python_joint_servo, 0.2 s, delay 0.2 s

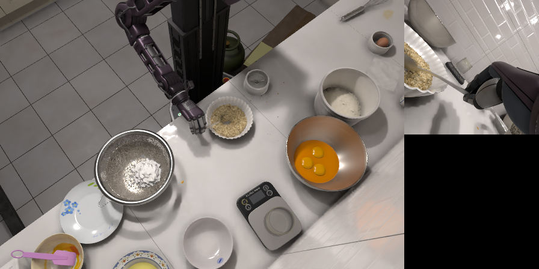R joints -46 26 18 115 9 1 11, 316 -343 73, 61 -16 -78, 79 11 60, 0, tips 13 34 104, 18 44 105, 3 45 105, -11 39 102, -23 40 92. Torso joints 820. Camera 666 -632 1106, -30 25 -92, 64 77 0
arm.servo_j([-0.803, 0.450, 0.309, 1.999, 0.155, 0.019, 0.199])
arm.gripper.move(0.000)
arm.move_thumb(0.013, 0.034, 0.104)
arm.move_index(0.018, 0.044, 0.105)
arm.move_middle(0.003, 0.045, 0.105)
arm.move_ring(-0.011, 0.039, 0.102)
arm.move_little(-0.023, 0.040, 0.092)
torso.move(0.820)

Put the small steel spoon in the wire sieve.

arm.servo_j([-0.772, 0.650, 0.296, 2.134, 0.301, -0.460, 0.317])
arm.move_thumb(0.014, 0.046, 0.099)
arm.move_index(0.017, 0.036, 0.102)
arm.move_middle(0.003, 0.041, 0.103)
arm.move_ring(-0.011, 0.040, 0.102)
